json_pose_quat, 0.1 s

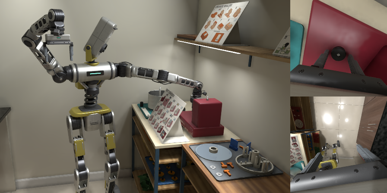R 402 -279 565, 0 0 -100, 0 -100 0, 110. L 310 715 103, 0 0 -100, 99 -13 0, 60. Base. Camera 1760 -534 749, -84 47 -27, 48 88 2
{"right": {"position": [0.402, -0.279, 0.565], "rotation": [0.000, 1.000, 0.000, 0.000], "gripper": 0.110}, "left": {"position": [0.310, 0.715, 0.103], "rotation": [0.001, -0.753, -0.659, -0.001], "gripper": 0.060}, "base": [0.000, 0.000, 0.000]}

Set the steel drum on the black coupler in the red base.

{"right": {"position": [0.402, -0.280, 0.565]}, "left": {"position": [0.306, 0.714, 0.144], "rotation": [0.001, -0.735, -0.679, -0.001]}}
